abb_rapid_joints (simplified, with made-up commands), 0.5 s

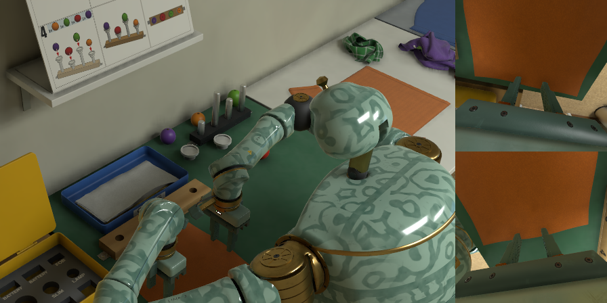R joints 103 6 -94 105 -127 104 -23, 411 44 37, 0 0 -100, 100 -1 0, 41. L joints 84 63 -74 133 119 -116 16, 411 254 37, 0 1 -100, -100 1 0, 41. Torso joints 187. Base. Camera -287 949 1172, 49 -63 -60, -75 -66 7
T_ROB_R: MoveAbsJ [103.0,5.8,-94.3,105.1,-126.6,104.4,-22.9], v10, fine, tool0;
T_ROB_R: g_MoveTo 41.2;
T_ROB_L: MoveAbsJ [84.2,63.0,-73.8,132.6,119.3,-116.2,16.2], v10, fine, tool0;
T_ROB_L: g_MoveTo 41.1;
Set_torso [187.2];
Set_base [0.0,0.0,0.0];

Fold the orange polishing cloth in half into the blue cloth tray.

T_ROB_R: MoveAbsJ [100.3,5.4,-96.4,104.1,-128.6,102.1,-22.1], v50, fine, tool0;
T_ROB_L: MoveAbsJ [78.0,62.4,-72.4,131.5,113.1,-114.2,14.0], v60, fine, tool0;
Set_base [0.0,0.2,0.0];
